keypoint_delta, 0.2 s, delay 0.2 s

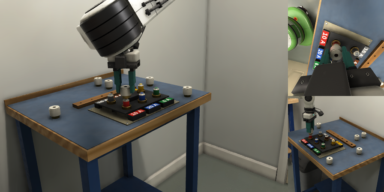R -70 277 892, 0 100 0, -98 0 21, 35. Base. Camera 373, -1 32 95, 100 3 0

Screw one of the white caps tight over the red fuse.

R500517499491501505509501495 B500500500
